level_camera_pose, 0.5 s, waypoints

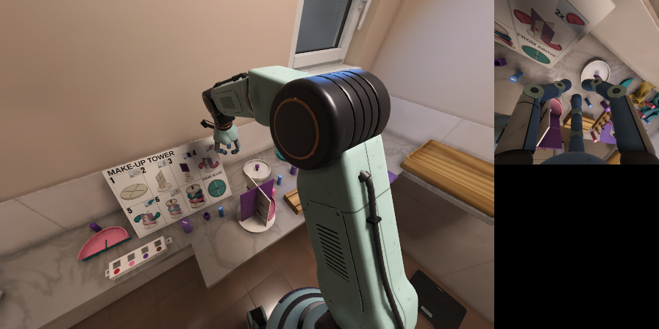R -76 436 540, 2 96 28, 82 -17 55, 20, tips 0 -18 146, 15 9 146, -16 9 147. Base. Head -14 44. Camera 685, 0 70 72, 100 0 0
R481609385502596528582483555020t500500500i500500500m500500500 B500500500 E500500

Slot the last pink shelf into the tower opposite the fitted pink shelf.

Rt500501500 B487575528
